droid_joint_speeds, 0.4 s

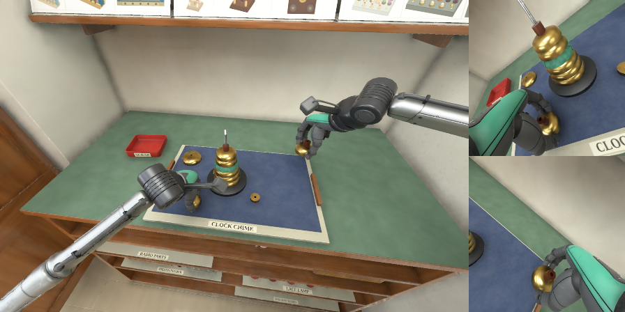R joints 100 67 -93 114 64 -61 56, 555 -230 146, 0 9 -100, 100 -1 0, 44, tips 15 18 124, 24 77 125, 6 78 125, -10 43 56, -22 42 51. L joints 33 34 -44 124 14 -91 52, 472 95 32, 0 0 -100, -100 0 0, 40, tips 15 -19 124, 24 -73 125, 7 -74 125, -10 -43 56, -22 -42 50. Torso joints 245. Base. Camera 163 -4 484, 73 -4 -68, -5 -100 1

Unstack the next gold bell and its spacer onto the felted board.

[0.00, -0.01, 0.00, -0.01, 0.00, 0.00, 0.00, 0.69, 0.000, 0.000, 0.000, 0.000, 0.000, 0.000, 0.000, 0.000, 0.000, 0.000, 0.000, 0.000, 0.000, 0.000, 0.000, -0.02, 0.00, -0.01, -0.03, -0.02, 0.05, 0.00, 0.74, 0.000, 0.010, 0.003, -0.001, -0.003, 0.000, 0.000, -0.006, 0.000, 0.000, 0.000, 0.000, 0.000, 0.000, 0.000, 0.000, 0.000, 0.000, 0.000]
